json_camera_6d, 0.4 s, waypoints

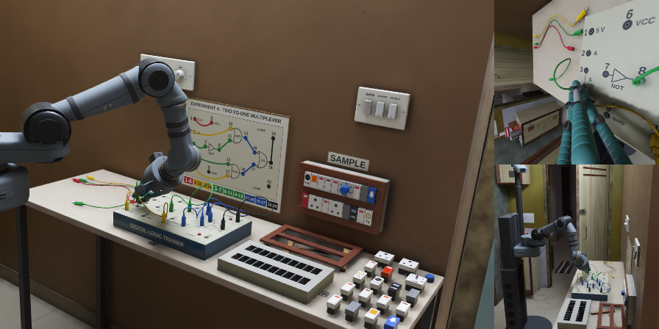R -337 100 1681, -56 41 72, 83 35 44, 15. Base. Camera 682, 7 -96 -28
{"arm": {"position": [-0.337, 0.100, 1.681], "rotation": [0.070, -0.846, 0.529, 0.827, 0.346, 0.444], "gripper": 0.015}, "base": [0.000, 0.000, 0.000]}

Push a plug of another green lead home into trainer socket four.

{"arm": {"position": [-0.338, 0.108, 1.684], "rotation": [0.070, -0.845, 0.530, 0.827, 0.346, 0.443], "gripper": 0.000}, "base": [0.000, 0.000, 0.000]}
